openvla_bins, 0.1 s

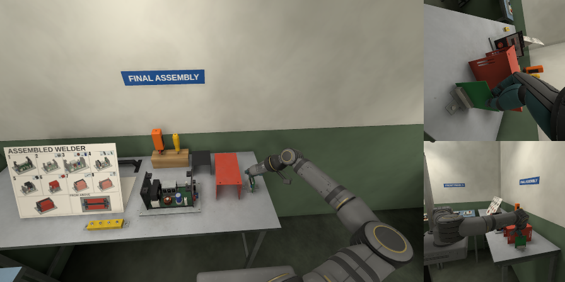R 185 157 799, -1 42 91, -100 6 -4, 0, tips 13 33 105, 18 45 106, 3 46 105. Base. Camera 713, 0 -77 -64

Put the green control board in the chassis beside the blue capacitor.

128 128 127 128 128 128 0 129 132 126 127 126 127 128 127 127 128 128 128
